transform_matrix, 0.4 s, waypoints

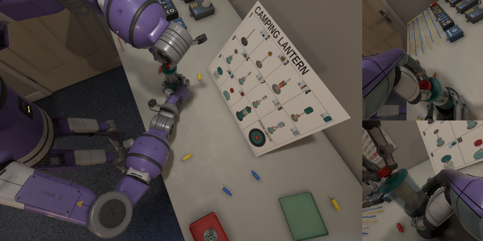R 521 -13 54, -1 93 -37, 100 1 0, 49, tips 16 14 124, 24 79 125, 7 79 125, -10 43 56. L 521 -7 161, 0 0 -100, 19 -98 0, 18, tips 16 -30 124, 24 -64 125, 6 -63 125, -10 -43 56. Base. Camera 456 -400 681, 5 32 -94, 92 -37 -8
right matrix: 0.001 1.000 -0.007 0.521 0.374 0.007 0.927 -0.013 0.927 -0.004 -0.374 0.054; gripper: 0.049; thumb: 0.016 0.014 0.124; index: 0.024 0.079 0.125; middle: 0.007 0.079 0.125; ring: -0.010 0.043 0.056
left matrix: 0.982 0.191 0.002 0.521 0.191 -0.982 0.001 -0.007 0.002 -0.001 -1.000 0.161; gripper: 0.018; thumb: 0.016 -0.030 0.124; index: 0.024 -0.064 0.125; middle: 0.006 -0.063 0.125; ring: -0.010 -0.043 0.056
base: 0.000 0.000 0.000

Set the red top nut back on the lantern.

right matrix: 0.004 1.000 -0.009 0.521 0.378 0.007 0.926 -0.013 0.926 -0.007 -0.378 0.051; gripper: 0.034; thumb: 0.016 0.044 0.117; index: 0.023 0.065 0.123; middle: 0.005 0.064 0.121
left matrix: 0.794 -0.607 0.001 0.522 -0.607 -0.794 0.000 -0.008 0.001 0.000 -1.000 0.159; gripper: 0.003; thumb: 0.017 -0.046 0.120; index: 0.023 -0.057 0.123; middle: 0.006 -0.056 0.123
